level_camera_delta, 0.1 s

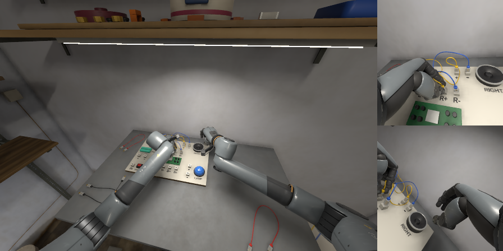R 90 484 532, -12 87 48, -21 -49 84, 23, tips 17 27 123, 25 67 124, 6 67 125, -13 40 67. L -85 558 534, 38 92 10, 30 -2 -95, 0, tips 13 -37 123, 24 -51 125, 6 -45 63, -13 -42 57. Base. Head 0 36. Camera 1471, 0 59 81, 100 0 0

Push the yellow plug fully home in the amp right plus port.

R500500500500500500501t500500500i500500500m500499500r500500500 L499503500500500500501t504496498i500502497m500501505r500501504 B500500500
